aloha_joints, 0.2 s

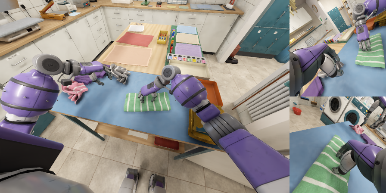R joints 62 9 -50 75 70 -82 -60, 447 68 15, 0 0 -100, -26 97 0, 40, tips 15 19 124, 21 74 125, 4 74 125, -13 75 122. L joints 18 46 15 117 72 -71 -21, 443 295 142, 21 -15 -97, -79 55 -26, 34, tips 15 -22 125, 21 -71 125, 4 -71 125, -13 -72 122. Torso joints 496. Base. Camera 121 16 501, 58 13 -80, 21 -98 0
[0.307, 0.807, 0.259, 2.047, 1.260, -1.240, -0.374, 0.35, 0.015, -0.022, 0.125, 0.021, -0.071, 0.125, 0.004, -0.071, 0.125, -0.013, -0.072, 0.122, 1.079, 0.153, -0.871, 1.313, 1.224, -1.425, -1.039, 0.41, 0.015, 0.019, 0.124, 0.021, 0.074, 0.125, 0.004, 0.074, 0.125, -0.013, 0.075, 0.122, 0.496, 0.000, 0.000, 0.000]

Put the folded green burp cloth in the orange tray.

[0.308, 0.806, 0.257, 2.046, 1.260, -1.240, -0.375, 0.35, 0.015, -0.022, 0.124, 0.021, -0.070, 0.125, 0.004, -0.071, 0.125, -0.013, -0.072, 0.122, 1.077, 0.151, -0.872, 1.307, 1.221, -1.420, -1.044, 0.42, 0.015, 0.019, 0.124, 0.021, 0.074, 0.126, 0.004, 0.074, 0.125, -0.013, 0.075, 0.122, 0.496, 0.000, 0.000, 0.000]
